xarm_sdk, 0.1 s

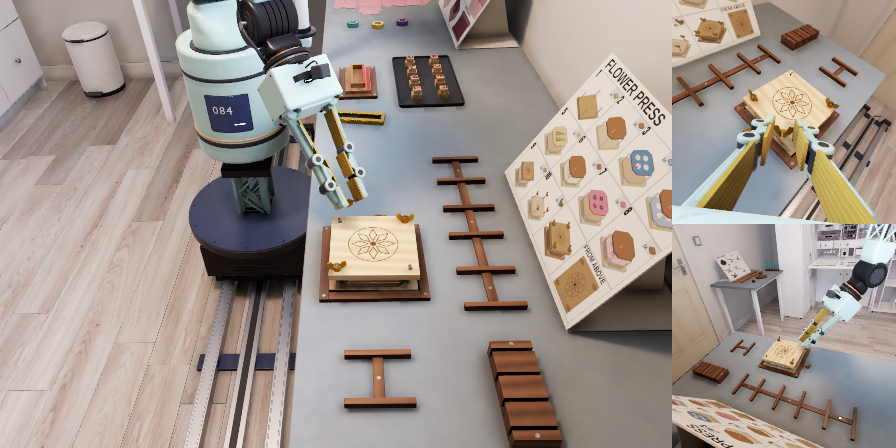R 719 344 97, 57 40 -72, 62 -78 6, 31. Base. Camera 1473 363 674, -75 -4 -65, -2 100 -4
arm.set_servo_cartesian([719.3, 343.7, 96.8, 175.6, -43.8, 41.6])
arm.set_gripper_position(149)
base.move(0.0, 0.0, 0.0)

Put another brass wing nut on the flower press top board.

arm.set_servo_cartesian([736.4, 340.8, 89.3, 177.0, -53.9, 41.5])
arm.set_gripper_position(128)
base.move(-0.1, -0.1, 0.0)
